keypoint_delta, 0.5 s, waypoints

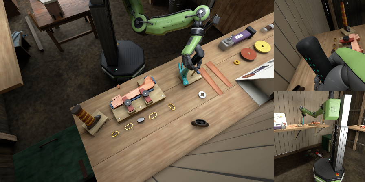R 277 570 394, 45 63 -63, -88 18 -45, 0, tips 16 45 120, 21 59 124, 4 57 123, -12 60 121. Base. Camera 1623, -1 90 43, 100 1 0

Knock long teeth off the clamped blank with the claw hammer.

R509493510522499517500502500t499487504i500502502m500504502r500502501 B500500500
